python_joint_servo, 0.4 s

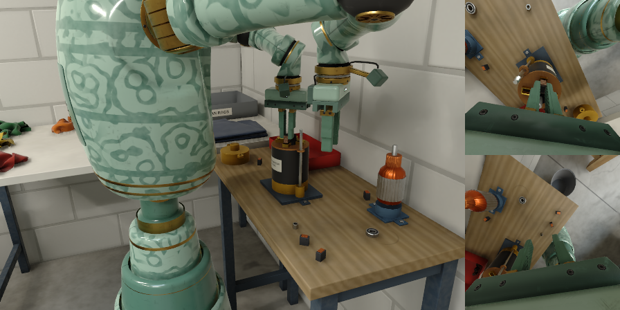R joints 110 65 -116 136 -122 93 -91, 327 -264 1010, 0 -1 -100, -73 -69 1, 39. L joints 89 9 -101 105 111 -96 -10, 354 -24 959, -1 0 -100, -69 73 1, 11. Torso joints 378. Base. Camera -77 -857 1243, 29 89 -34, 94 -33 -4
right.servo_j([1.920, 1.143, -2.021, 2.378, -2.136, 1.621, -1.592])
right.gripper.move(0.039)
left.servo_j([1.556, 0.150, -1.757, 1.825, 1.938, -1.684, -0.176])
left.gripper.move(0.011)
torso.move(0.378)
base.move(0.000, 0.000, 0.000)

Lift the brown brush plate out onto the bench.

right.servo_j([1.899, 1.073, -1.995, 2.365, -2.124, 1.614, -1.534])
right.gripper.move(0.042)
left.servo_j([1.678, 0.187, -1.708, 1.870, 2.091, -1.731, -0.170])
left.gripper.move(0.000)
base.move(0.000, 0.000, 0.001)
